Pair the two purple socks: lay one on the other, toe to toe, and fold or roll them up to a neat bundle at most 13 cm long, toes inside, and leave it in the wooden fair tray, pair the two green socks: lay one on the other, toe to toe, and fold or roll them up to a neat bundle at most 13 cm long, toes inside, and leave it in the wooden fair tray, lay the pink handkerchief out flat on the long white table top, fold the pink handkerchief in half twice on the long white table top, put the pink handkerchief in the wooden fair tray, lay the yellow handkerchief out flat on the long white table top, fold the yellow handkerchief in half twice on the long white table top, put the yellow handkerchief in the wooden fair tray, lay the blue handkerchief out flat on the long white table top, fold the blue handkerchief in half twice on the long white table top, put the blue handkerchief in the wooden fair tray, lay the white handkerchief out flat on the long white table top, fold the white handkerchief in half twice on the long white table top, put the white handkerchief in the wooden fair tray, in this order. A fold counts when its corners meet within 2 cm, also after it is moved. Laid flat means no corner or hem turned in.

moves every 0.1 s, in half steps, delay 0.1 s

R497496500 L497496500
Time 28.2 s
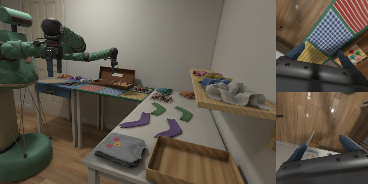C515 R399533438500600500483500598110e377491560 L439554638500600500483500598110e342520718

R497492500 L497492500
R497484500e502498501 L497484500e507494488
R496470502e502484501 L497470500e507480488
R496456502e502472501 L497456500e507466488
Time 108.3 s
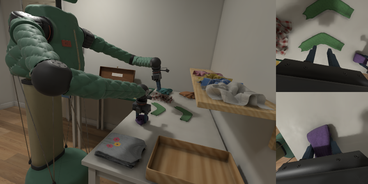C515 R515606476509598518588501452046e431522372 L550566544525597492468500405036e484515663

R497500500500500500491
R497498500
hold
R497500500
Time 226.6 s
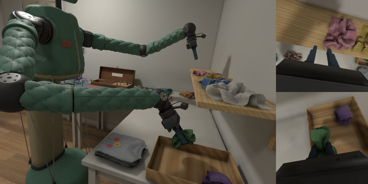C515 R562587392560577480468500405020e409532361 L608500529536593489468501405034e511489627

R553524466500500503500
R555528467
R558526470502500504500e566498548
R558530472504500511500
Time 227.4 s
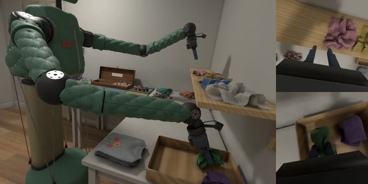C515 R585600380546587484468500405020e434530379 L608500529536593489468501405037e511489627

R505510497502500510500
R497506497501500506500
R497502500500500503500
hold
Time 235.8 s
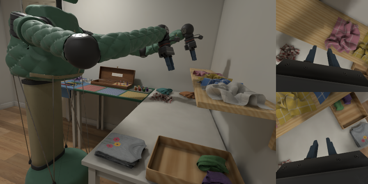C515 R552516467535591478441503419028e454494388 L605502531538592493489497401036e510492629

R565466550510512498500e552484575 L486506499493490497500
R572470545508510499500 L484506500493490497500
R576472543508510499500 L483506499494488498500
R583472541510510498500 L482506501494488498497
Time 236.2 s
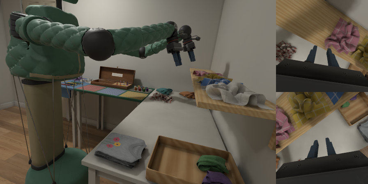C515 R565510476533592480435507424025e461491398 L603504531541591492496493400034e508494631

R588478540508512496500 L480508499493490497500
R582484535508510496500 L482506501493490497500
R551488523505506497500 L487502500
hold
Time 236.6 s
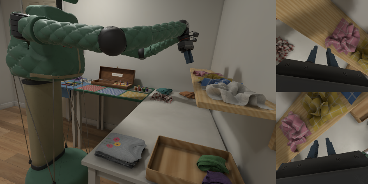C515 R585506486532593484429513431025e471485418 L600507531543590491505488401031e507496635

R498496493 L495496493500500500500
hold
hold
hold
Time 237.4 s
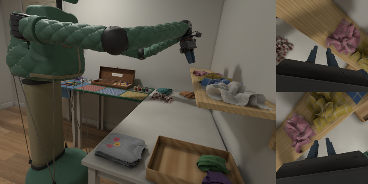C515 R586506486533593484429514431025e471486417 L600507532543590491505487401031e506497635

hold
hold
R509500508499492504500 L491510482504496488497
R523504516498484509500 L485524467508494478495
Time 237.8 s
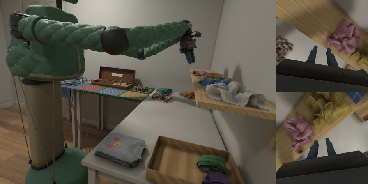C515 R586506486533593484429513431025e471485418 L600507531544589491505488401031e506497635

R531506519498482512500 L483530461510492472500
R527508517500482510500 L486524466510492472500
R523510513498482509500 L489522473510492472500
R521512509498482509500 L490522477510492472497
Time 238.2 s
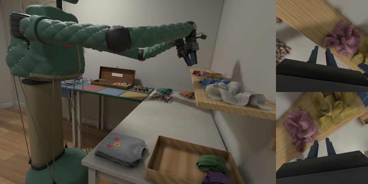C515 R593508490527595487438507422025e475483428 L597514524561579500509493401026e507501632

R521512509500480510500 L492520481510492472500
R519514508500480510497 L494518485510492472500
R516516505500482510500 L498516490510492472500
R516518503498482509500 L501514496510492475500
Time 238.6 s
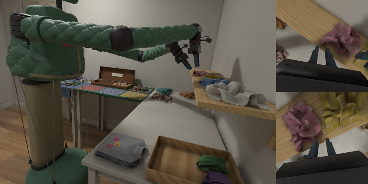C515 R598512492521597490450502414022e477482436 L597518521575565509514498401023e507504630

R516522500499482507500 L506516499507496482500
R514524498500480503500 L514516501504498488497
R511526499502480501500 L522514505502500491500
R508524499502482501500 L526510503501500493500
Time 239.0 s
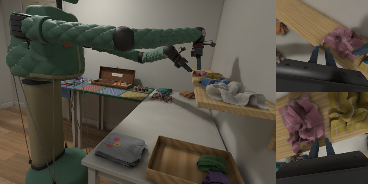C515 R602517492518598492462500408022e478482440 L599523521582555514517500401020e507506630

R504520498502490501500 L525504504
R501514498500496500500 L520500504
R500512497500500500500 L516496503
R498508496 L514494501
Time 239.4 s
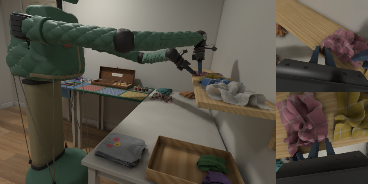C515 R604522492518598494468500405022e478484442 L605524522583554514517500401020e507507629

R497506497502500501500 L513494500
R496502499 L510496500
R496500499
L500496500
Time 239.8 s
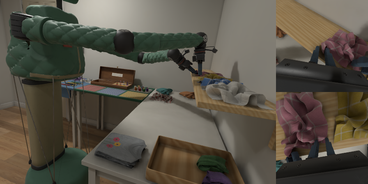C515 R604524492517598495468500405022e478485443 L608524523583554514517500401020e507506628

hold
L497496497
hold
hold
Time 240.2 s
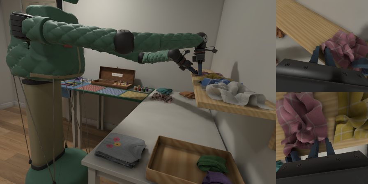C515 R604524491517598495468500405022e478485442 L608524523583554514517500401020e507506628

L497496497
L495496496
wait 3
R492496501500500503500 L497494497500500500494
R487496503 L498496499500500500489
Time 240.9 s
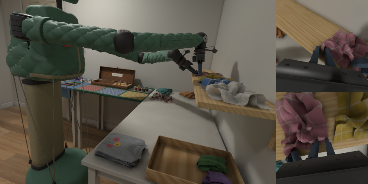C515 R604524492517598495468500405022e478484443 L608524522583554514517500401020e507506628

R486496502500500503500 L498496499
R487498500500500503500 L498496499501500498481
R492498501502500504500
R492498501502500504500
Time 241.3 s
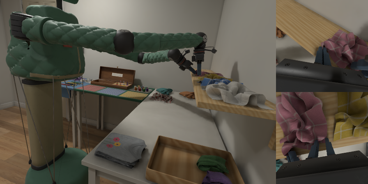C515 R602524492514599495468499405022e478485443 L608524522584553514517500401002e507506628

R492500501502500504500
R493502499503500505500
R496504499502500507500
R497504497502500507500
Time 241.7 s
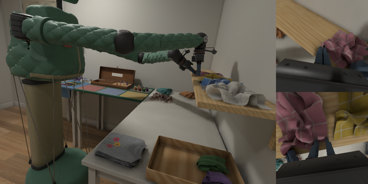C515 R602525492510599496468500405022e479485445 L608524522584553514517500401002e507506628

hold
hold
hold
hold
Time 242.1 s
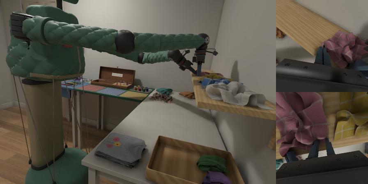C515 R602526492508600497468500405022e479484446 L608524522584553514517500401002e507506628

hold
R496496499
R496494499 L497496500
hold
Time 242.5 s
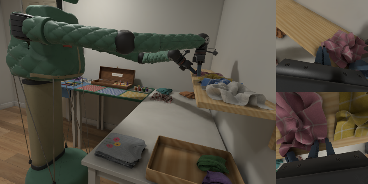C515 R602526492508600497468500405022e479484446 L608524522584553514517500401002e507506628

R494496498
hold
hold
hold
R496498499
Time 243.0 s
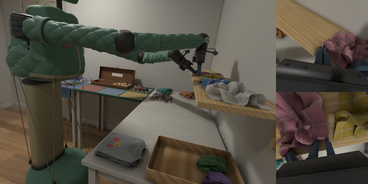C515 R602526492508600497468500405022e479484446 L608524522584553514517500401002e507506628

R496500499
R496502499
R494502498
R494502498
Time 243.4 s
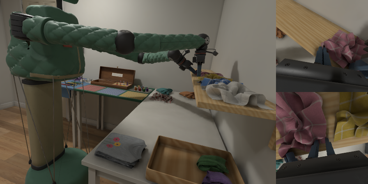C515 R602527492508600497468500405022e479484446 L608524522584553514517500401002e507506628

R496504499
hold
L498496499
hold
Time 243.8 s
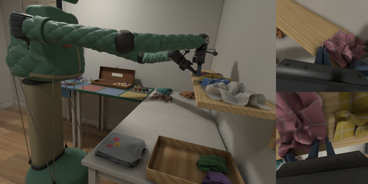C515 R602527492508600497468500405022e479485447 L608524522584553514517500401002e507506628

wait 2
R490502500
R486502502
R485502503
R483502505
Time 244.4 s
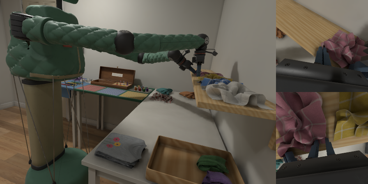C515 R601527492508600497468500405022e478485445 L608524522584553514517500401002e507506628

R482502503
R482502503
R483502505
R485502503
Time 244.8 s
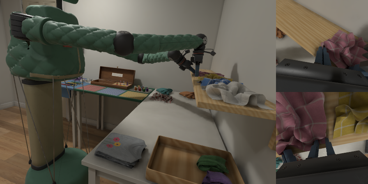C515 R599527493508600497468500405022e478487442 L608524522584553514517500401002e507506628

R489502501
hold
R494502501
hold
R494502501500500500496
R496502502
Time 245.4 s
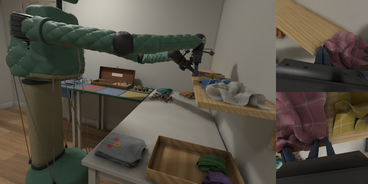C515 R597527493508600497468500405022e478487441 L608524522584553514517500401002e507506628

R496502505500500500493
R498502506
R498502506500500500497
R496504505
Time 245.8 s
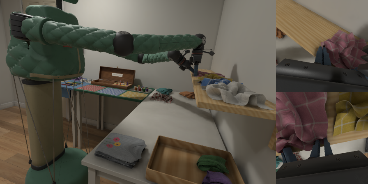C515 R598527494508600497468499405014e478487442 L608524522584553514517500401002e507506628

R496502505501500498497
hold
R497504503500500500497
hold
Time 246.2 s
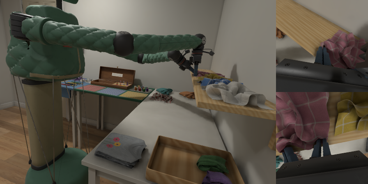C515 R598527495508600497468500405000e478487443 L608524522584553514517500401002e507506628

R497504503
R496502502
R496502502
hold
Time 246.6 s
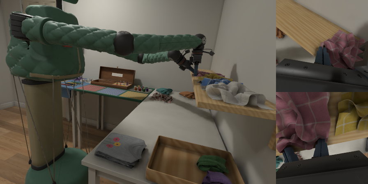C515 R598527495507600497468499405000e478486444 L608524522584553514517500401002e507506628

R496504502
hold
hold
R496502502
hold
hold
R494504501
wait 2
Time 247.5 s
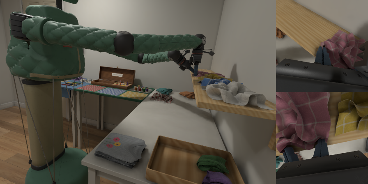C515 R598527495508600497468499405000e478486443 L608524522584553514517500401002e507506628

R496502502
hold
hold
R494504501
hold
hold
hold
R494502501
hold
hold
R494504501
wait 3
R497502500
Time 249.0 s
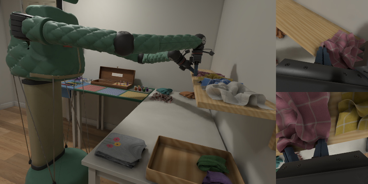C515 R598527495508600497468500405000e478486443 L608524522584553514517500401002e507506628

hold
R494504501
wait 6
R496502499
hold
hold
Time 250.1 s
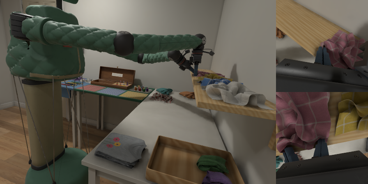C515 R598527495508600497468500405000e478486443 L608524522584553514517500401002e507506628

R494504501
hold
hold
hold
hold
hold
hold
R496502499
hold
hold
R494504501
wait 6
L496492505499508507500e500494503
L495486509497518513500e496488517
L496482517497522516500e493488525
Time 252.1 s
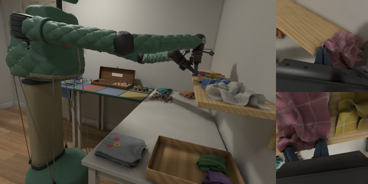C515 R598527495507600497468500405000e478486444 L608524523583555512513501401002e507505631

L496482517496520517500e491486527
R496504499 L499482520495520519500e492488522
R494502498500498497500 L501486518495520519500e493494518
L502494520500522516500e495492516
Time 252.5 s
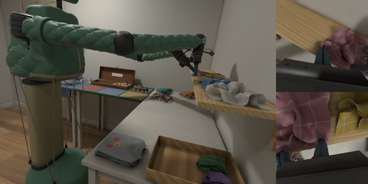C515 R598527495507600497468500405000e478486443 L608521527576565498497500400002e504501638

L504494521503524515500
L504494524505524517500
L504496527505524517500
L506496528505524517500
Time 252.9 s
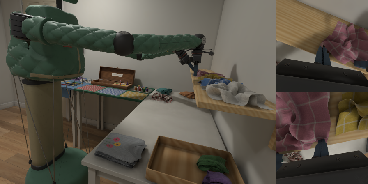C515 R598527495508600497468500405000e478487443 L609521531568573489483501401002e503498642

L505496529505524517500
L506496533506524518500
L508496535505524517500
L509498533505524517500
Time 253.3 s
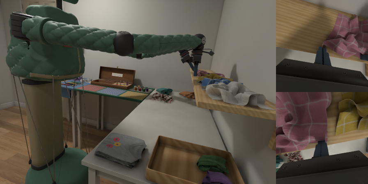C515 R598527495508600497468500405000e478487443 L611521538556581481466501406002e501496646

L509498533505522517500
L505496522502514510500
hold
L497496500
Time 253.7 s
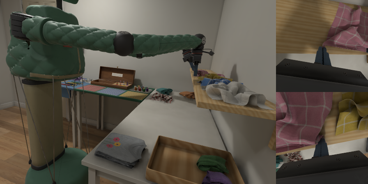C515 R598527495508600497468500405000e478487443 L613521544544587475452499412002e501494647

hold
hold
hold
R496494499 L495496491
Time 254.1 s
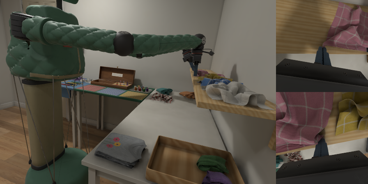C515 R598527495508600497468500405000e478487443 L613521544544587475452499412002e501494647

R494488501500500500514 L493496484
R495488503501500498500 L493496484
R496490505503500497521
R498494506
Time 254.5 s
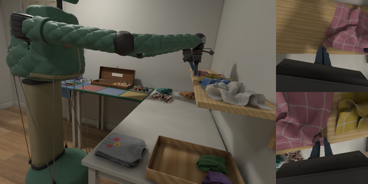C515 R598526496508600498468501405024e478486442 L613521542544587476453499412002e501494646

R498494509503500500514
R498496509503500500500
R499498504504500498500
R500504500504500501500
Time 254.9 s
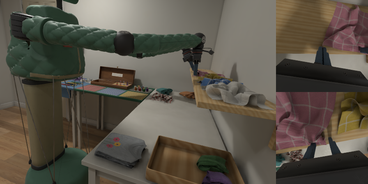C515 R598525498509600499468502405043e478486443 L613521542544586476453499412002e501494646

R500508497
R498504499500500503500
hold
hold
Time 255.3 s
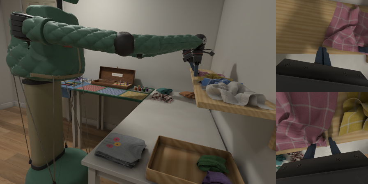C515 R599527498508600501468503405043e479486445 L613521542544587476453499412002e501494646

hold
R494498498
R496500499
R496502499
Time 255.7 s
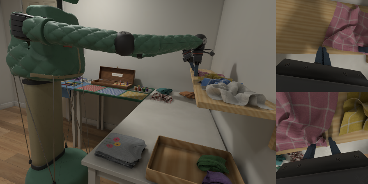C515 R599527498508600501468503405042e478486445 L613521542544587476453499412002e501494646

R496504499
hold
hold
hold
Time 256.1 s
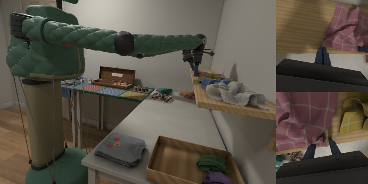C515 R599527498508600500468503405043e479486445 L613521542544586476453499412002e501494646

hold
R496502502501500498494
R498502506
R498502509503500500489
R500502510
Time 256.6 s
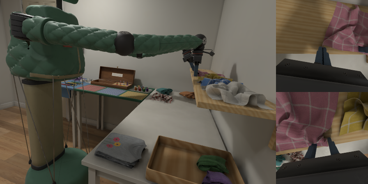C515 R599527498508600500468503405032e479486446 L613521542544587476453499412002e501494646

R500502510501500498492 L497496500
R498502512
R497502507500500500496
R498502506
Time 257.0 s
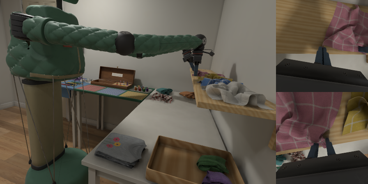C515 R600527500508600501468503405020e479486448 L613521542544587476453499412002e501494646

R498502506500500500495
R496502505
R496502505501500498495
hold
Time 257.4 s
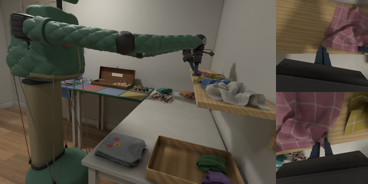C515 R600527501508600501468503405010e479485450 L613521542544587476453499412002e501494646

R496504502500498500497
R496504502
R496502502500500500500
R496502502
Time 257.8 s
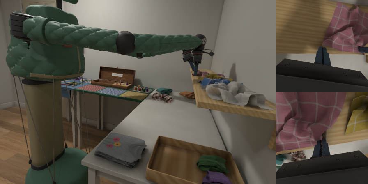C515 R601527502508600501469503405005e479485450 L613521542544586476453499412002e501494646

hold
R496504499
R496504499
hold
R496502499
hold
hold
R496504499
hold
R496502499
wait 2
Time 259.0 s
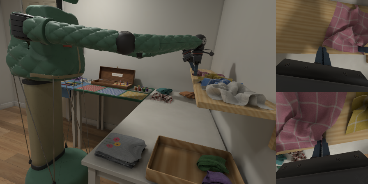C515 R601527502507600501468503405005e479485451 L613521542544587476453499412002e501494646

R496504499
hold
R496502499
hold
hold
R496504499
hold
R496502499
hold
hold
R496504499
hold
R496502499
hold
hold
R496504499
hold
R496502499
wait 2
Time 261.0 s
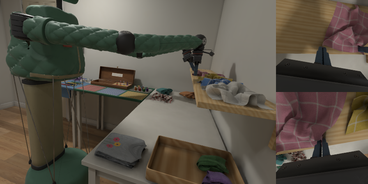C515 R601527502507600501468503405005e479485451 L613521542544587476453499412002e501494646

hold
R496504499
hold
R496502499
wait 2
R496504499
hold
R494502498
hold
R496504499
hold
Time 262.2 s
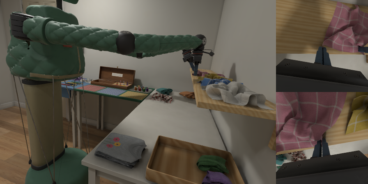C515 R601527502508600501468503405005e479485451 L613521542544587476453499412002e501494646

hold
R496502499
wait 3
R496504499
hold
R496502499
hold
hold
R490488500497500495500 L493482502503502503500
R485474503493500489500 L488468506
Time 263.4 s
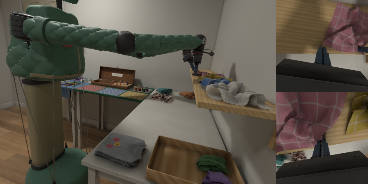C515 R601527502508600501468503405004e479485450 L613521542544587476453499412002e502494646

R479462504491502485495 L482460506505500504500
R471456507493502487500 L474462507505500504500
R463456511495500491500 L466464511503504505500
R455456515495500493500 L457464515504508508500
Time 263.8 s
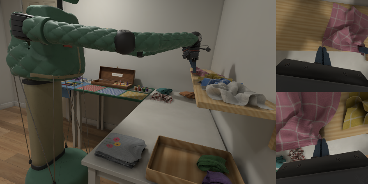C515 R596520504517598495468501405002e478484441 L609514544541589478452501412002e501490648

R445458520497500495500 L448466520505508509500
R436460523499500494500 L440468521505508509500
R431468522499500494500 L436476523505508509500
R427476521499500494500 L432482520505508509500
